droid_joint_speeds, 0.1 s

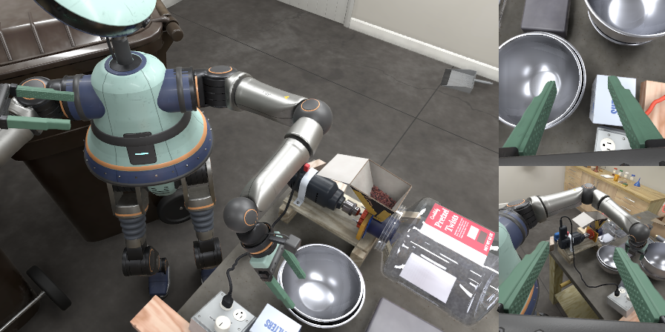R joints 75 33 -11 114 -57 85 -5, 291 -78 536, -8 96 -28, 99 10 7, 80. L joints 107 43 -109 91 -112 89 107, 560 339 218, 34 46 -82, 85 -52 6, 64. Torso joints 370. Camera 902 191 1031, -65 9 -75, 13 99 1

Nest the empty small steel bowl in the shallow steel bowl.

done
